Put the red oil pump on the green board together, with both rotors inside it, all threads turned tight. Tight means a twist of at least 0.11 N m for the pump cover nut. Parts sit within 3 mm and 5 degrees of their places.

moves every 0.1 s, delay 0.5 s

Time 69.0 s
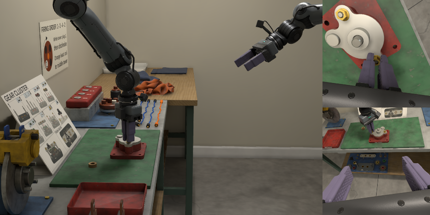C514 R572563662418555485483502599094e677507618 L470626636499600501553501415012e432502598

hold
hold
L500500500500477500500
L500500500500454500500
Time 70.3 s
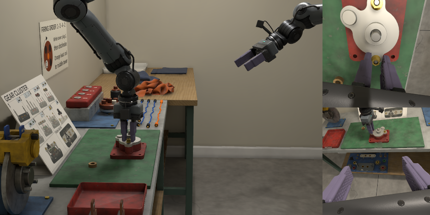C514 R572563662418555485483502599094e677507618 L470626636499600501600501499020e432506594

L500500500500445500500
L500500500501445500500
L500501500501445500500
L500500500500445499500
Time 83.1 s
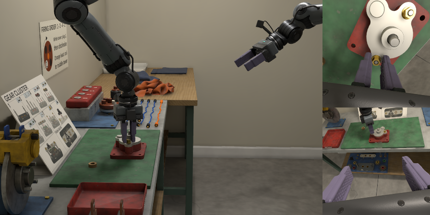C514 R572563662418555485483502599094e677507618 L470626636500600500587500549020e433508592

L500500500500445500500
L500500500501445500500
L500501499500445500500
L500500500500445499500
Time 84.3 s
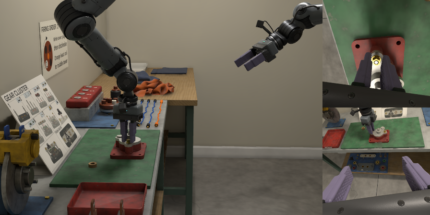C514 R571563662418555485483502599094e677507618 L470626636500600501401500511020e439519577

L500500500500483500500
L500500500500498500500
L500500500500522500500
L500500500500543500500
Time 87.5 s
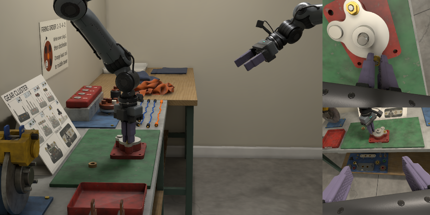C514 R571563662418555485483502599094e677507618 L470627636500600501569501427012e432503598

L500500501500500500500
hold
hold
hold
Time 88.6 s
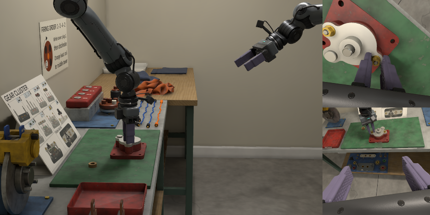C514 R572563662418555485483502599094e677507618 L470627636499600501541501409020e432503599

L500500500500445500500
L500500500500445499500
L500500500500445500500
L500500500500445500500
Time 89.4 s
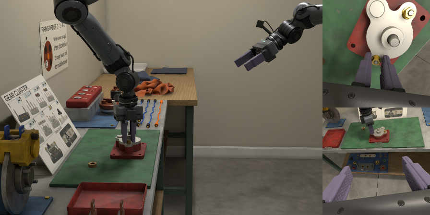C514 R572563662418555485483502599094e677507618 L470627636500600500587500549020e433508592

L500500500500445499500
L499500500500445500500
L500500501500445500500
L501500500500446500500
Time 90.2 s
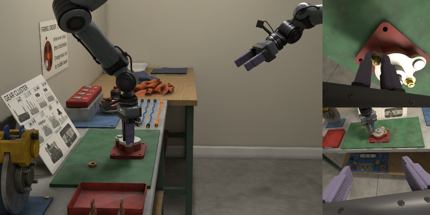C514 R571563662418555485483502599094e677507618 L470627636500600501442499581020e436514584

L500500499500445500500
L500500500500447500480
L500501500500456500500
L500501501500468500500
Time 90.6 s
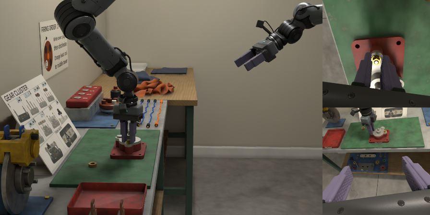C514 R572563662418555485483502599094e677507618 L470627636500600501401500511020e439519578

L500500500500482500500
L500500500500498500500
L500500500500522500500
L500500500500543500500
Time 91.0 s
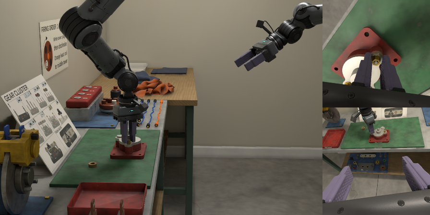C514 R572563662418555485483502599094e677507618 L470627636500600500423500436020e445525572

L500500500500552500500
L500500500500553501500
L500500500500553501500
L500500500500553500500
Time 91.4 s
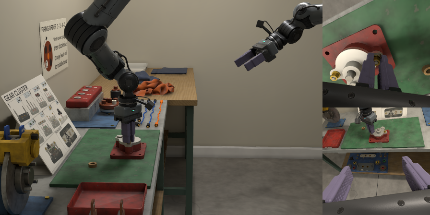C514 R572563662418555485483502599094e677507618 L470627636500600500435500424012e445525571

L500500500500552500500
L500500500500553501500
L500500500500553501500
L500500500500553501500
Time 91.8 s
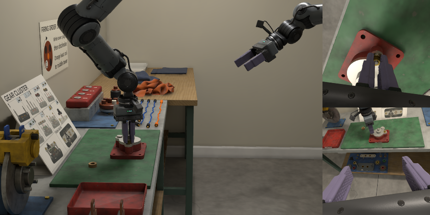C514 R571563662418555485483502599094e677507618 L470627636500600501400500492012e439519578

L500500500500553501500
L500500500500553501500
L500500500500553501500
L500500500500553501500
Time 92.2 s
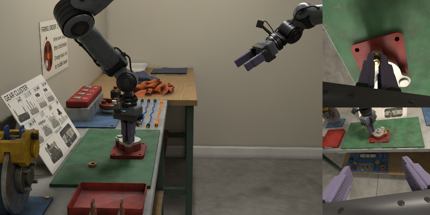C514 R571563662418555485483502599094e677507618 L470627636500600501425499566012e436514583

L500500500500552500500
L500500500500553500500
L500500500500553501500
L500500500500553501500
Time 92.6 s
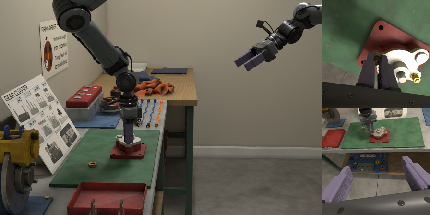C514 R571563662418555485483502599094e677507618 L470627636500600501496499600012e434511588

L500500500500553501500
L500500500500553500500
L500500500500553500500
L500500500500552501500
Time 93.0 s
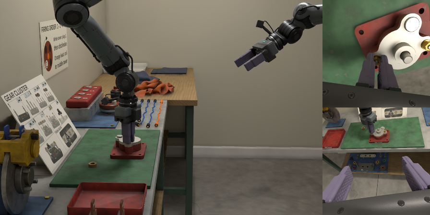C514 R571563662418555485483502599094e677507618 L470627636500600501569499572012e433508592

L500500500500545501500
L500500500499537500500
L500500500499533500500
L500500500500531500500
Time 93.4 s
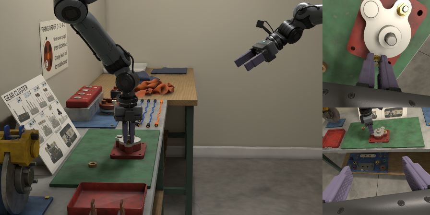C514 R572563662418555485483502599094e677507618 L470627636500600501600500500012e432505595

L500500500500519500500
hold
L500500500500501500500
hold
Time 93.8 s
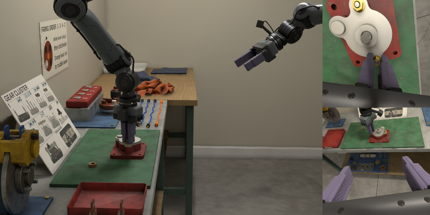C514 R572563662418555485483502599094e677507618 L470627636500600500581500441014e432504598

L500500500500500500510
L500500500500500500507
hold
hold
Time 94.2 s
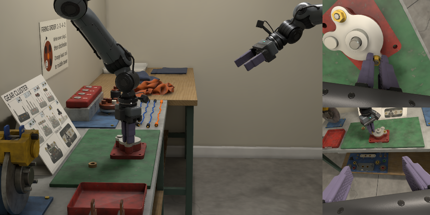C514 R572563662418555485483502599094e677507618 L470627636500600500565500424014e432504599

L500498500501500500500
L500487501505498500500
L500476501510495500500
L502472499517491500500
L505473497523489499540
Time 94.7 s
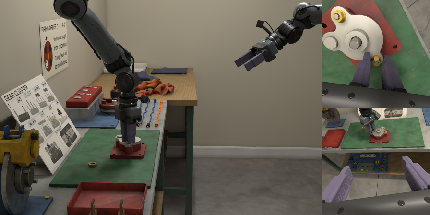C514 R572563662418555485483502599094e677507618 L470627636500600500565500424023e432503599

L507475495524489497540
L506476494523489496540e492489475
L505477494523490496540
L505478493522491496540
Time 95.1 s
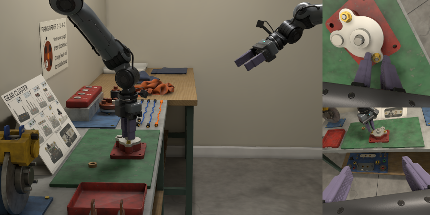C514 R571563662418555485483502599094e677507618 L470620637499599512569509428021e427496593

L505477494523491495540
L506475494524491494536
L504476493523492494500
L502485495515495496500
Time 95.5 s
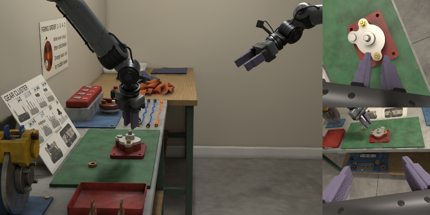C514 R571563662418555485483502599094e677507618 L473609634499590544580527447036e422490582

hold
hold
hold
hold
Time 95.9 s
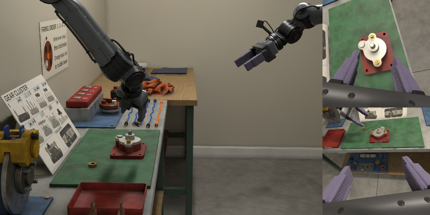C514 R572563662418555485483502599094e677507618 L475598632498570571589534469066e425497575

hold
hold
hold
hold
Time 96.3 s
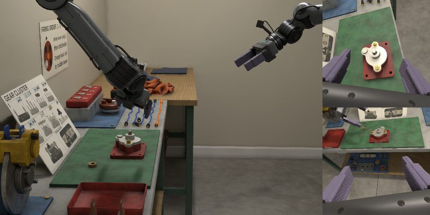C514 R571563662418555485483502599094e677507618 L476596631497564577590535475094e426499574

hold
hold
hold
hold
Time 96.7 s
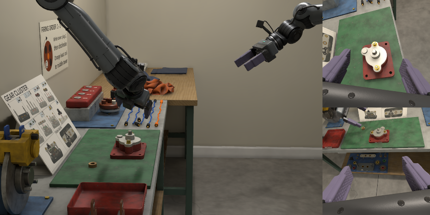C514 R572563662418555485483502599094e677507618 L476596631497564577590535475094e426499574

hold
hold
hold
hold
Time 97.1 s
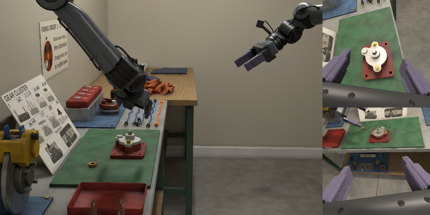C514 R572563662418555485483502599094e677507618 L476596631497564577590535475094e426499574

done
